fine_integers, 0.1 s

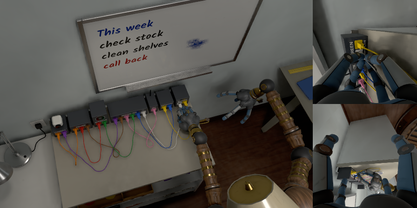R 744 -405 94, 9 49 -86, -59 73 36, 195, tips 0 -110 179, 109 0 179, 0 109 179, -109 0 179. L 835 -122 44, 89 0 -45, -32 -70 -64, 7, tips 0 13 179, 15 1 180, 0 -14 180, -14 0 180. Base. Camera 67 357 1755, 44 -17 -88, -29 -96 4
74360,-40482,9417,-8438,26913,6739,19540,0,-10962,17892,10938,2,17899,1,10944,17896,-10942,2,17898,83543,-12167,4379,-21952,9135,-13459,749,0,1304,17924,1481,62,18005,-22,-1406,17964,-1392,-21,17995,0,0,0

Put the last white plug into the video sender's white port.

74369,-40477,9415,-8441,26917,6727,19540,0,-10955,17894,10935,2,17900,1,10935,17900,-10935,2,17900,83831,-12257,4634,-21949,9133,-13457,0,0,761,17877,1417,-46,17871,-18,-1335,17842,-901,-21,17848,-2,-1,0
